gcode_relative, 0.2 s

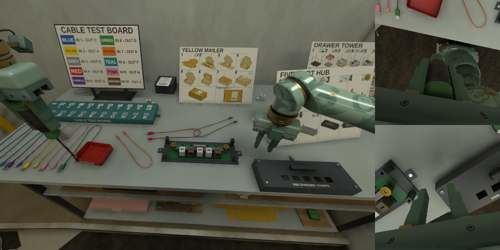R 490 -240 95, 0 0 -100, -36 -93 0, 31. L 382 322 271, 0 0 -100, -2 -100 0, 29. Base. Camera 172 4 474, 74 4 -68, 5 -100 0

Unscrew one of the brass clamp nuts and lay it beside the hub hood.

T1 G91 G1 X10.3 Y26.7 Z-0.2 A-0.1 B0.2 C-23.0 S31.4
T2 G91 G1 X0.0 Y0.0 Z0.0 A0.0 B0.0 C0.0 S19.0
